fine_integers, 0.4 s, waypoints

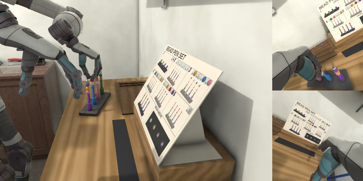R 489 -349 288, 0 0 -100, 100 0 0, 119, tips 21 -14 152, 30 130 154, 6 130 155. L 481 137 177, 0 1 -100, -96 -29 0, 4, tips 21 -45 153, 34 -67 155, 9 -71 155. Base. Camera 720 -845 482, -1 93 -37, 100 1 -1
48922,-34924,28791,-22220,-22199,51,11900,2129,-1360,15190,2993,12960,15360,575,13026,15451,48079,13683,17720,-25153,18727,133,391,2145,-4458,15343,3399,-6722,15463,886,-7057,15456,0,0,0

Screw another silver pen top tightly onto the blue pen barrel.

48870,-34851,28837,-22227,-22204,64,11900,2124,-1353,15192,2996,12954,15362,572,13023,15453,48031,14048,17759,-16178,27015,93,0,2248,-5442,14959,3282,-6301,15256,886,-6606,15187,10,5,-1
